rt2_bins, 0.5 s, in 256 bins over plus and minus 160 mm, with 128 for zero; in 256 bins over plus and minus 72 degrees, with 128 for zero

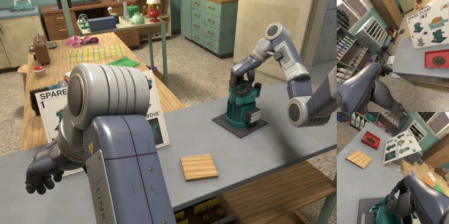R 429 -486 182, 0 -1 -100, 87 50 0, 10, tips 14 29 124, 15 64 125, 6 44 68, -10 40 60, -20 39 54. L 513 240 329, 0 0 -100, -100 -3 0, 96, tips 15 12 123, 21 -106 124, 4 -106 125, -13 -107 122, -28 -104 102. Base. Camera 224 432 667, 42 -73 -53, -88 -47 -4

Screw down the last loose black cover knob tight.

0 128 128 128 128 127 22 255 129 129 128 128 128 128 128 128 126 128 128 127 127 129 126 128 128 128 128 128 128 0 128 128 128 128 128 128 128 128 128 128 128 128 128 128 128 128 128 128
